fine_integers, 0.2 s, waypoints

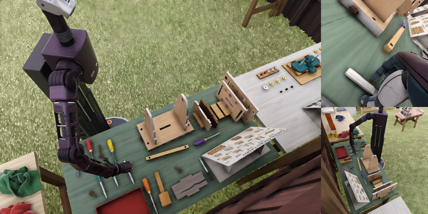R 309 -358 13, 2 2 -100, 83 55 3, 19, tips 13 17 104, 12 62 105, 6 36 60, -9 34 53, -18 33 48. Base. Camera 540 -626 1300, -6 49 -87, 99 14 1
30854,-35760,1329,14839,27590,409,1924,1254,1722,10427,1233,6174,10542,570,3639,6042,-868,3441,5251,-1780,3265,4801,0,0,0

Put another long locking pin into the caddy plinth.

30849,-35751,1830,14840,27591,408,1940,1268,1736,10424,1225,6209,10543,569,3658,6178,-869,3442,5424,-1783,3268,4973,-4,-17,4
